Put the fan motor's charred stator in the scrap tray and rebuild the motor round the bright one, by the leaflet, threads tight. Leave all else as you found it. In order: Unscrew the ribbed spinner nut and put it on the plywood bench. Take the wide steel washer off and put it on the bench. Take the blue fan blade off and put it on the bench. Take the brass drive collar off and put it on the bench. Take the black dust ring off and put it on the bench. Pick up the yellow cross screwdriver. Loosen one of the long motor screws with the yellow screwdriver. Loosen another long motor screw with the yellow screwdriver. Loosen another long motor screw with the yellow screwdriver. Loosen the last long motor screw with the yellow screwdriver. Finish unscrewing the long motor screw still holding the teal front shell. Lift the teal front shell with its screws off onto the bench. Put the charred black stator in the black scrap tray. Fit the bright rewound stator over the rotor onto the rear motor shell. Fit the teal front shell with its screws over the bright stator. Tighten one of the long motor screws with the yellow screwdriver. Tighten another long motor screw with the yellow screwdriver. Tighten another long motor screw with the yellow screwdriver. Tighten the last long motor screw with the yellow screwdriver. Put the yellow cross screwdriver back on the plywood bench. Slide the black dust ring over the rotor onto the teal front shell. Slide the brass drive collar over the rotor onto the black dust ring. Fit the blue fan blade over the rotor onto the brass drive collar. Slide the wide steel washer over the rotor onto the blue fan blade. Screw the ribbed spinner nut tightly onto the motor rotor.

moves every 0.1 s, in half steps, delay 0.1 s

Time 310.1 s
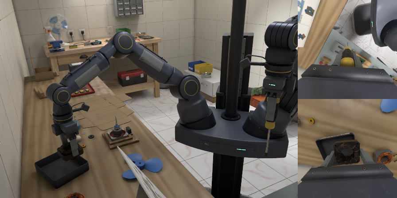C522 R412635455501600500564500423077e467548501 L584586415500600500558500581029e648516460

R465506509498508501500
R486496504
hold
hold
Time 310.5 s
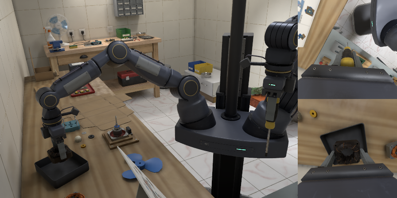C522 R405637456501600500560499420077e464552500 L584586415500600500558500581029e648516460

hold
R502494501
hold
R502492501
hold
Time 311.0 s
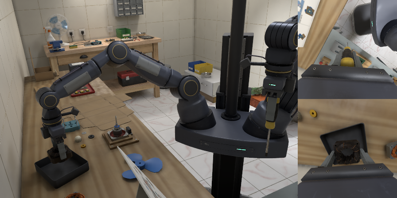C522 R405638456501600500560500420077e464552500 L584586415500600500558500581029e648516460

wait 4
R504492501
hold
hold
hold
R501498504500490500500
R501506504500478500500
